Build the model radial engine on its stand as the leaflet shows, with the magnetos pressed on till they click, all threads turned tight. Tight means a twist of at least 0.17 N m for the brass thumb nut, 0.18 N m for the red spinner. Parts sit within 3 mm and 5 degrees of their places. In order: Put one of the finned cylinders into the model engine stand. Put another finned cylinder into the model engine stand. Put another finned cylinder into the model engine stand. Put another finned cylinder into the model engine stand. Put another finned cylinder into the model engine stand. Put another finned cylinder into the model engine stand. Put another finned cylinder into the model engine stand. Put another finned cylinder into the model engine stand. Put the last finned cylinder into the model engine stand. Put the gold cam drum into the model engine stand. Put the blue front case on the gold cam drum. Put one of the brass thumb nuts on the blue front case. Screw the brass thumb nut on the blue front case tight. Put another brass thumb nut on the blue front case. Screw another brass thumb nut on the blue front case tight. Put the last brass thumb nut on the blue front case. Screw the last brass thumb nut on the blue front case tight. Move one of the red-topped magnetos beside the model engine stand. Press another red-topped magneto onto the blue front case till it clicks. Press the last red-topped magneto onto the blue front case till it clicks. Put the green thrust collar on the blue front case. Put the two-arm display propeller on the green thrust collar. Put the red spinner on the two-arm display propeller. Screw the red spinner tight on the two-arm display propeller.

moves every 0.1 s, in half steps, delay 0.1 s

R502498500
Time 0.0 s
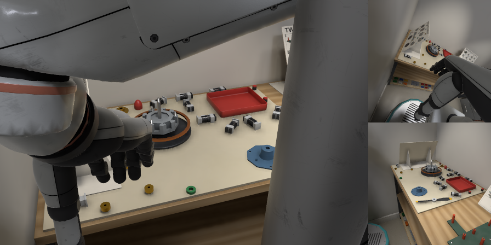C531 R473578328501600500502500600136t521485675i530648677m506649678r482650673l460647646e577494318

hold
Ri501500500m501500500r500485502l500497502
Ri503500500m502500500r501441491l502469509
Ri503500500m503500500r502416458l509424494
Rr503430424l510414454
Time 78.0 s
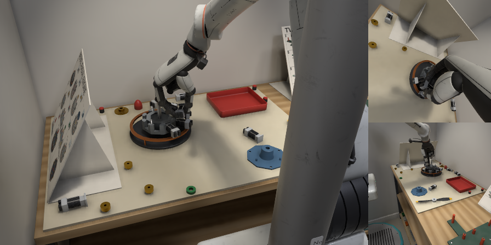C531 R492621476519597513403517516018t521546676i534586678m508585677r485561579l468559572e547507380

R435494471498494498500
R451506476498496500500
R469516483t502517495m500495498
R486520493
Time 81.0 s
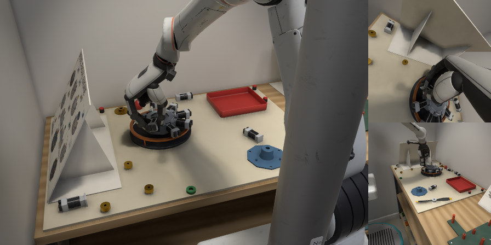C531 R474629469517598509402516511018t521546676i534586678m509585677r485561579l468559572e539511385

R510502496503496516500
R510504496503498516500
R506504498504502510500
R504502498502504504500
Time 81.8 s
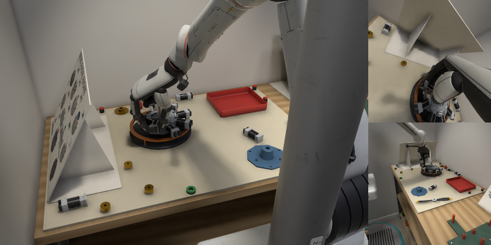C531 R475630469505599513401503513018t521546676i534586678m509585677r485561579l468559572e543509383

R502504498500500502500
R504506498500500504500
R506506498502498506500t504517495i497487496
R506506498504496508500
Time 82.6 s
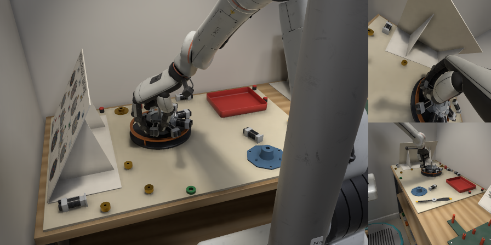C531 R475632469500599515401498512018t521546676i533586678m509585677r485561579l468559572e544509383

R504514498502500504500t503517495m500496499
R502514498
R502510498502500500500
R502506498504500500500
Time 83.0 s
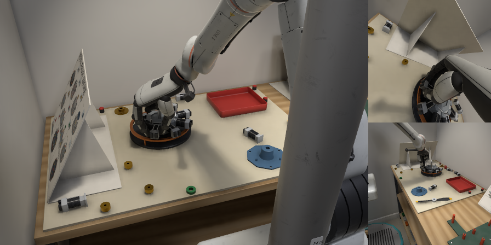C531 R475635469498599516401496512018t521546676i533586678m509585677r485561579l468559572e543509384

R502502498
Rt502516496i498488496
hold
hold
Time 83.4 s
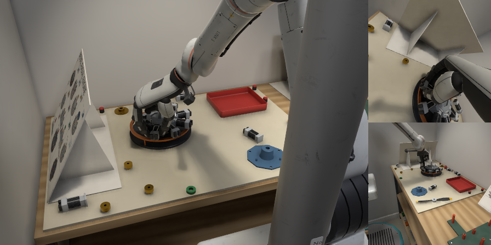C531 R475636468498598517401496512018t521546676i533586678m509585677r485561579l468559572e543509384

Rt501508498i499494498m500498499
Rt500500499i500499500m500499500
Rt500499500i500501500m500501500
Rt500499500i500502500m500502500
Rt500498500i500502500m500503500
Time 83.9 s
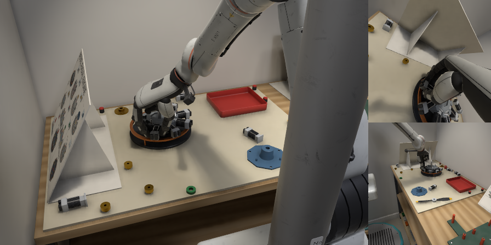C531 R475636469498598517401496512021t521545676i534587679m509586677r485561579l468559572e543509384

Rt500498500i500503500m500503500
Rt501493500i500507499m500507500r500498505l501498504
Rt501495500
Rr501496506l501497508
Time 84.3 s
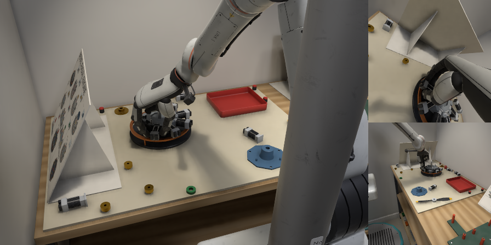C531 R475636469498598517401496512028t521541676i534591678m509590677r485560580l469559573e543509384

Rt500499500i500501500r500498507l500499505
R502486498r500499506l501500505
R502466498r500500506l501500502
R502442502r500500503l501500502
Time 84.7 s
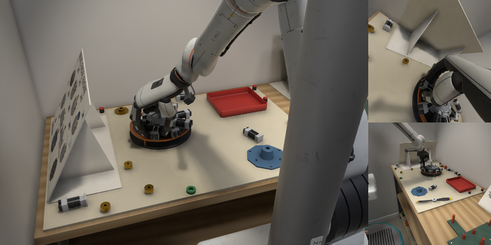C531 R475635469498599517401496512036t521538676i534595678m509595677r486557589l469556581e544509384

R502422510500502500500r500500503l500500502
R503412532498508502500l500500502
R503418560496514506500
R504434588494520508500l501499501
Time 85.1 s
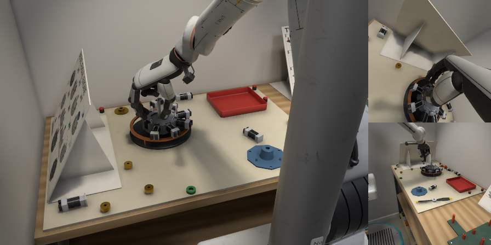C531 R475620472498599517401495514036t521538676i534595678m509595677r486557593l469556583e546507378

R505458608494524508500
R504480618496528510500
R504496622497528512500
R503504618499528512500
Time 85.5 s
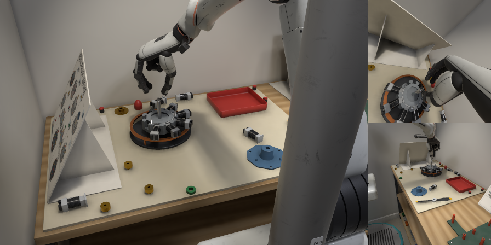C531 R476610494495599512406491532036t521538676i534595678m509595677r486557594l470555584e545512390

R504510618499530512500
R505516614501528514500
R505524610503526512500
R504534596504524510500
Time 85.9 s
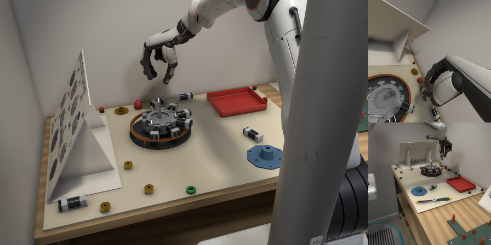C531 R476612520489599510416485551036t521538676i534595678m509595677r486557594l470555584e542523406

R500546576504520510500
R501552554504514508500
R502552534504510504500
R501546518
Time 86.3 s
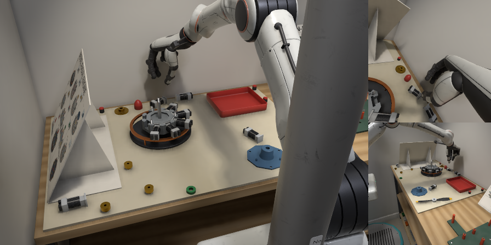C531 R476622538485598511425481563036t521538676i534595678m509595677r486557594l470555584e541536418

R500536508
R500522502
R502510500502502500500m500502501
hold
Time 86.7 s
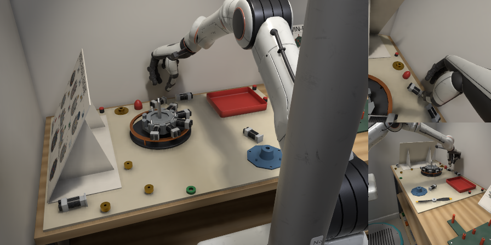C531 R476629541484598514426479564035t521538676i534595678m509593677r486557594l470555584e540540420

hold
Rt500502500i500498500m499498500
Rt500505500i500496500m499495500
Ri500496500m500495500
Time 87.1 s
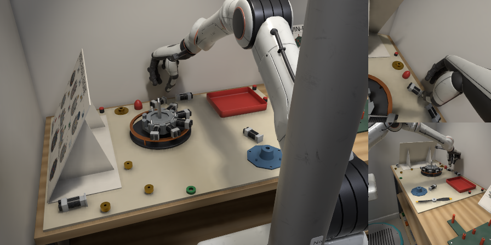C531 R476630541484598514427478565034t521539676i534594678m509593678r486557594l470555584e540539420

Rt500504500i500496500m500495500
Rt500504500i500496500m500495500
Ri500496500m500495500
Rt500504500i500495500m500495500
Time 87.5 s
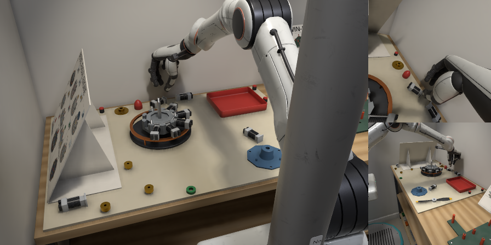C531 R476630541484598514427479565022t522544676i534589678m509586678r486557594l470555584e540540420

Rt500504500i500495500m500495500
Rt500504500i500495500m500495500
Rt500504500i500495500m500495500
Rt500504500i500495500m500495500
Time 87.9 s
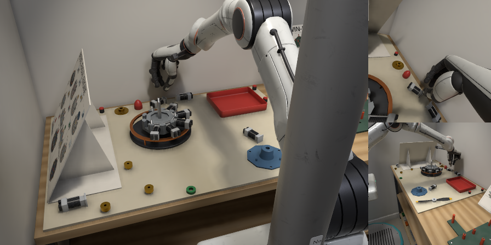C531 R476630541484598514427479565011t522549677i534583678m509580678r486557594l470555584e540540420

Rt499504500i500495500m500495500
Rt499504500i500495500m500496500
Rt500504500i500495500
R500498498t500504500i500496500
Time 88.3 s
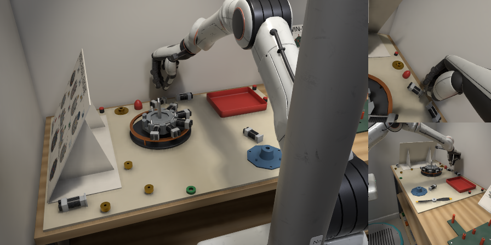C531 R476630541484598514427479565000t521554677i534577678m509574678r486557594l470555584e540540420

R496502496t500505500i500497500
R492504496t500502499i499498499m500498499
R492506494t501512496i498493498m499494497r500501497l500501498
R492504494t503523491i497488495m499488494r500500496l501500496
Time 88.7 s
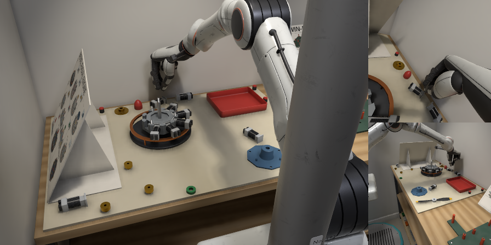C531 R475631541484598514427479565000t521558676i533573678m509573678r486557594l470555584e539540420

R490504494t503526490i497487495m499488494r500500496l501501496
R490506496t502517494i498492497m499492496r500500496l501501496
R492508496t501509496i499496498m499496498r500500496l501501496
R494508496t500501499i500500499m499500500r500501496
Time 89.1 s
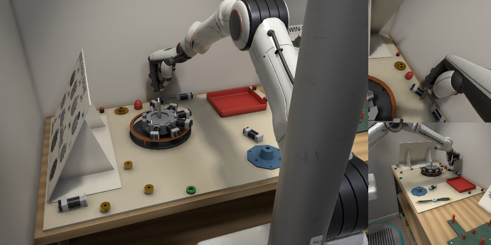C531 R473633540484598514427479565000t521561676i534572678m508571677r486557588l470557579e538540420

R494508496t500499500i500501500m500501500r500501496l500501497
R496508496r499501497l500501497
R498508496r499502498l500501499
R498510496i500499500r499501500l500500501
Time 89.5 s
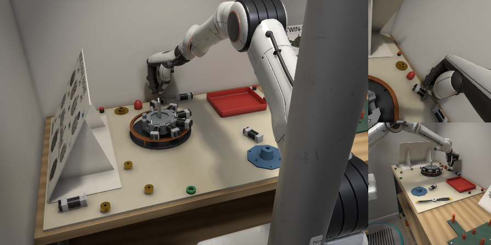C531 R471635539484598514427479565000t521559676i534573678m508573677r486558584l470558575e537541420

R498510498r500501501
R500510498i499498500r500500502l501499502
R502510498
R502512498t500502500i499498499m501499500
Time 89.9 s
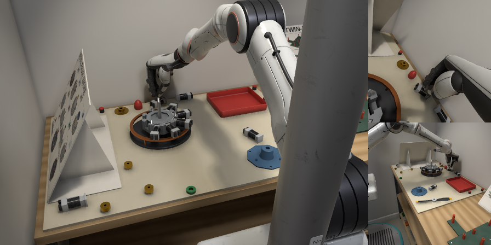C531 R471638539484598514427479565000t521558676i534573678m508573677r486558585l469557577e537542421

R502512498
R502510498
hold
hold
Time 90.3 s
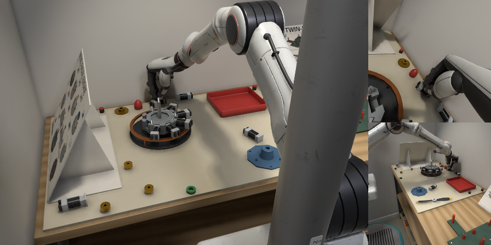C531 R471641539484598514427479565000t521559676i534573678m509573678r486558586l470557577e537543422

hold
hold
R500500498
hold
Rm500497499
R502500498
Rm500499499
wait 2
R502502492
R507502484t501510496i499494498m499495497r500500501l500500501
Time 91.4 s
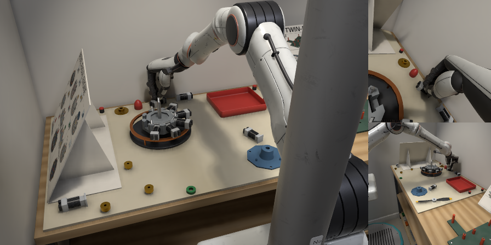C531 R471641539484598514427479565000t521559676i534573678m509573678r486558586l470557577e537543422

R509500474t501511496i498494498m499494497
R509500470t501512495i498493497r500501500
R509500472t501512496m499494497l501500499
R507500478t502513495i498493497m499493497r500500499
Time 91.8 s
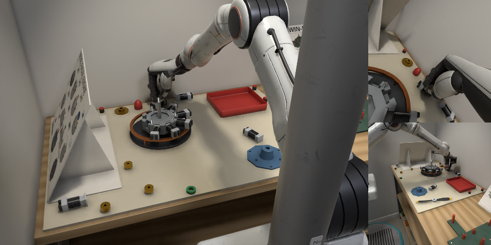C531 R472641534484598514427479565000t521560675i533572678m509572677r486559586l469557578e538539419

R505500488t502514495r500500499
Rt502515495i498492497m500493497r500500499
R502500498t502516494m500493496r500501499l500500499
Rt502513495i498493497m500494497r499501496l500501497
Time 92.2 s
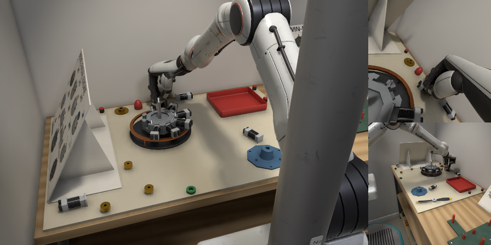C531 R473641532484598514427479565000t521561675i533572678m509572677r486559585l470557577e538537418

R502496498t501508497i499495498m499496498r499500497
R502480498t501500499i500502500m499503500r500499500l501500500
R502462498498500500500t500485500i502516502m499514501r500498507l501498506
R504458500494502496500t500477501i501520501m500520501r500499506l500499504
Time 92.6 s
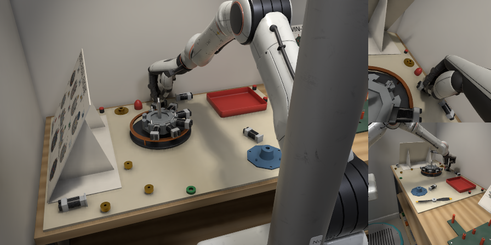C531 R473639532484598514427479565000t522560675i534574678m508574677r486558584l469558576e538536417

R508468502488504491500t499477501i500519500m500520501l501497505
R510480504486506491500i499512500m501513501r500500503l501498504
R512488505486506491500i499506500m500506500r500500503
R512492503486504491500t500499501r500500503
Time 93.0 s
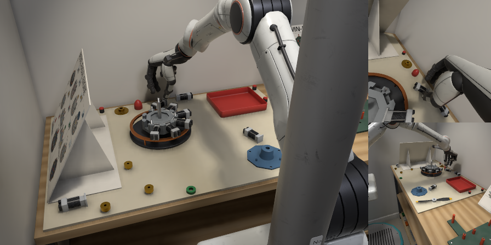C531 R475633532490599506428489569039t521536676i534596679m509596678r486557590l470554582e538536417

R510492502486504491500t500501501r500500503l500501502
R510494502488504491500m501500500
R506496502494504494500i500499500
R504496500
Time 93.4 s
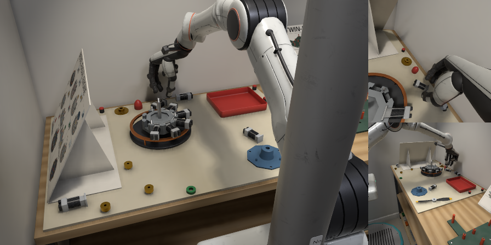C531 R477632533496600496430500572040t521536677i534597679m509597678r486557594l470555585e537540419

R502498498500500500500
hold
hold
R488504499500492500500
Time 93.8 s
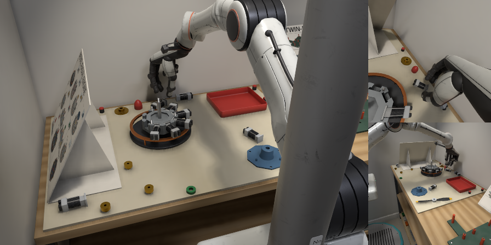C531 R477632533496600496431501572039t521536677i534596679m509597678r486557594l470555585e537540420

R474514501500486500500
R470530501500486500500
R474540499500488500500
R486542499500492500500
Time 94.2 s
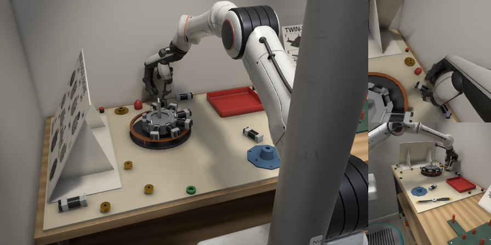C531 R472637533497600495424501565039t521536677i534596679m509597678r486557594l470555585e535546423

R496538498
R502528498
R502520498
hold
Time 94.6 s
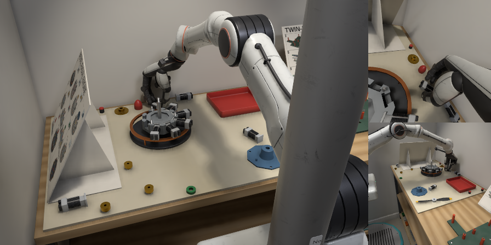C531 R471645533498600495423501564039t521536677i534596679m509597678r486557594l470555585e534551425

R502502498
R502498498
hold
Rt500504500i500495500m500497500
Rt500509500i500493500m500491500
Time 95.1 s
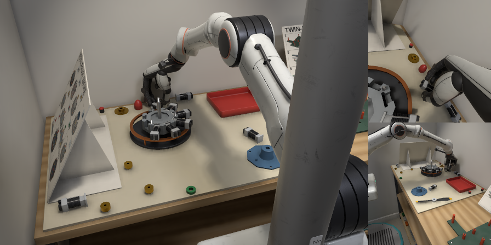C531 R471646533497600495423501564039t521537677i534596679m509597678r486557594l470555585e534551425

Rt500511500i500493500m500488500
Rt500505500i500493500m500494500
Rt500500499i500498499
Rt501509497i499495498m499497498r500500498l501501498
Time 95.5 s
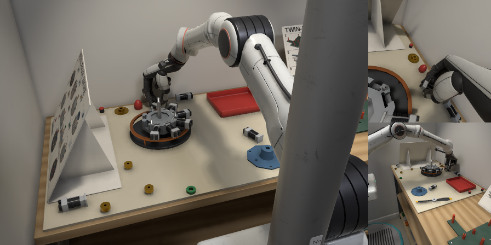C531 R471646533497600495423501564022t521544677i534588679m509588679r486557594l470555585e534551425

Rt502519494i498492497m499492496r500500496l501501496
R502494498t503526492i498488497m499489495r500500496
R502492498t503528490i498486495m499488494r500500496l501501496
R502486498i498485495m499487494r500500496l501501496
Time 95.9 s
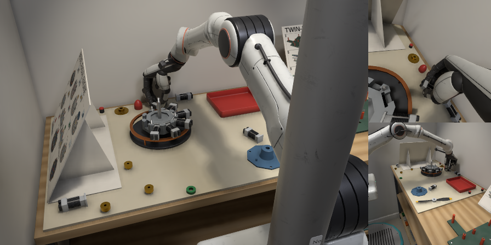C531 R471645533497600495423501564019t521547676i533588678m509586677r486557590l470556581e534551425

R502482498t503526491m499488495r500500496
R502480498i498486496r500501496l500501497
R502482498t502525492r500501496l500501497
R502488498
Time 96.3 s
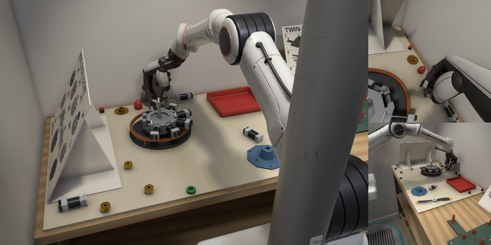C531 R471642533497600495423501564018t521547676i533587678m508586677r486558585l470558577e534550424

Rt502523493i498487496m500489496r499501496l500501497
Rt502522493i498488496m500490496l500501497
R500498500t502521493i499489496m500491496r499501497
Rt502519494m500491497r500502498
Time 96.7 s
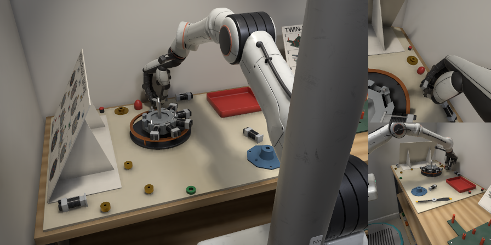C531 R471641533497600495423501564019t521547676i533587678m509586677r486559581l469559573e534549424

Ri499490497m500492497
R502494496t502518495r500502499
R502476494
R500452490t502517495i498491497
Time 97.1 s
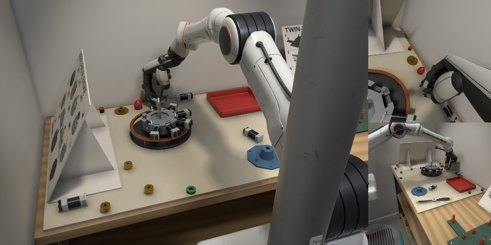C531 R471641533497600495423501564019t521546676i534587678m509587678r486561579l469559572e534549424

R497434474502500504500t502517495m499492497
R494426454502502504500t502516495m499493497
R493428430504504506500
R488434411504504508500
